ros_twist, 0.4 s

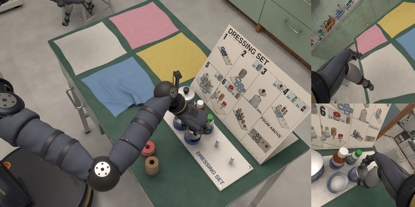R 574 -496 893, 0 0 -100, 62 -79 0, 45, tips 15 17 124, 24 77 125, 7 77 126, -10 43 56, -22 42 51. L 512 173 977, 0 0 -100, -100 0 0, 96, tips 15 12 123, 21 -106 124, 4 -106 125, -13 -107 122, -28 -104 102. Base. Camera 99 -890 1895, 35 46 -82, 79 -61 0

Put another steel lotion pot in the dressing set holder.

right_twist: {linear: {x: -0.001, y: 0.001, z: -0.028}, angular: {x: 0.00, y: 0.00, z: 0.00}}
right_gripper: {position: 0.030}
right_thumb: {thumb_x: 0.000, thumb_y: 0.000, thumb_z: 0.000}
right_index: {index_x: 0.000, index_y: 0.000, index_z: 0.000}
right_middle: {middle_x: 0.000, middle_y: 0.000, middle_z: 0.000}
right_ring: {ring_x: 0.000, ring_y: 0.000, ring_z: 0.000}
right_little: {little_x: 0.000, little_y: 0.000, little_z: 0.000}
left_twist: {linear: {x: 0.000, y: 0.000, z: 0.000}, angular: {x: 0.00, y: 0.00, z: 0.00}}
left_gripper: {position: 0.096}
left_thumb: {thumb_x: 0.000, thumb_y: 0.000, thumb_z: 0.000}
left_index: {index_x: 0.000, index_y: 0.000, index_z: 0.000}
left_middle: {middle_x: 0.000, middle_y: 0.000, middle_z: 0.000}
left_ring: {ring_x: 0.000, ring_y: 0.000, ring_z: 0.000}
left_little: {little_x: 0.000, little_y: 0.000, little_z: 0.000}
cmd_vel: {linear: {x: 0.000, y: 0.000}, angular: {z: 0.000}}
